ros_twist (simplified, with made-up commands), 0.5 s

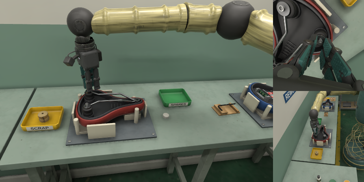R 706 350 126, 1 -5 -100, 96 28 -1, 18. Camera 87 383 511, 78 -27 -56, -30 -95 5

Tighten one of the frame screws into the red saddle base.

twist: {linear: {x: 0.018, y: 0.019, z: 0.000}, angular: {x: 0.01, y: -0.02, z: 1.92}}
gripper: {position: 0.018}
